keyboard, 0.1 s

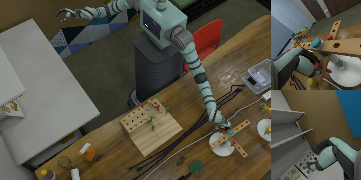R -550 1229 1283, -81 23 -55, -59 -15 80, 42, tips 13 12 104, 18 67 105, 3 67 105. L 544 1612 621, 1 100 -3, -100 1 -1, 14, tips 13 -26 104, 18 -52 105, 3 -53 105. Base. Camera 1809, -2 87 50, 100 3 0

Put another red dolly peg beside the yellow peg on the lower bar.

L> x14
